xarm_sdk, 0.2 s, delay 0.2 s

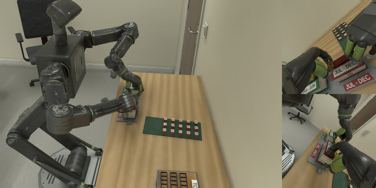R 372 -169 76, 1 28 -96, 2 96 28, 32, tips 15 23 124, 24 70 125, 6 70 125, -10 40 66, -22 39 59. L 400 -52 91, 7 0 -100, -100 1 -7, 16, tips 15 -31 124, 24 -63 126, 6 -61 124, -10 -40 60, -21 -40 55. Base. Camera 469 -1238 880, -2 84 -55, 100 5 3
right.set_servo_cartesian([371.8, -168.6, 75.8, 163.8, 0.3, 178.9])
right.set_gripper_position(287)
right.move_thumb(14.8, 22.9, 124.4)
right.move_index(24.3, 70.3, 125.2)
right.move_middle(6.0, 70.4, 124.8)
right.move_ring(-9.9, 39.9, 65.9)
right.move_little(-21.6, 39.0, 59.2)
left.set_servo_cartesian([400.5, -51.8, 91.1, -175.7, -0.1, -90.8])
left.set_gripper_position(143)
left.move_thumb(15.2, -31.0, 123.9)
left.move_index(24.1, -63.0, 125.6)
left.move_middle(5.8, -61.2, 124.2)
left.move_ring(-9.7, -40.0, 60.0)
left.move_little(-21.1, -40.0, 54.5)
base.move(0.0, 0.0, 0.0)

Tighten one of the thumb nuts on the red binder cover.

right.set_servo_cartesian([371.0, -170.1, 67.2, 164.9, -0.3, 178.9])
right.move_thumb(14.6, 23.1, 124.3)
right.move_index(23.3, 69.4, 125.2)
right.move_middle(5.8, 71.1, 126.9)
right.move_ring(-9.9, 39.9, 65.7)
right.move_little(-21.4, 38.9, 59.2)
left.set_servo_cartesian([400.6, -51.1, 89.6, -176.3, -0.3, -136.6])
left.set_gripper_position(10)
left.move_thumb(17.5, -56.8, 113.8)
left.move_index(20.9, -46.1, 119.5)
left.move_middle(5.5, -51.5, 120.1)
left.move_ring(-9.7, -41.1, 57.2)
left.move_little(-21.2, -41.0, 51.9)
